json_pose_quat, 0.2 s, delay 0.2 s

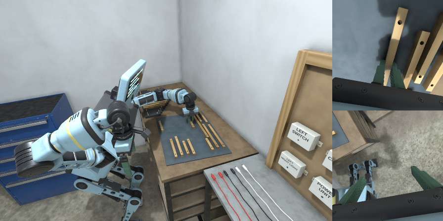R 272 -418 284, 0 0 -100, 0 -100 0, 110. L 601 186 18, 1 1 -100, 99 13 1, 14. Base. Camera 429 -890 759, -1 87 -50, 100 -4 -8
{"right": {"position": [0.272, -0.418, 0.284], "rotation": [0.001, -1.000, 0.000, -0.001], "gripper": 0.110}, "left": {"position": [0.601, 0.186, 0.018], "rotation": [0.000, 0.661, 0.750, 0.004], "gripper": 0.014}, "base": [0.000, 0.000, 0.000]}

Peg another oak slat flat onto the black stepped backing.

{"left": {"position": [0.592, 0.201, 0.066], "rotation": [0.001, 0.674, 0.739, 0.004], "gripper": 0.000}}
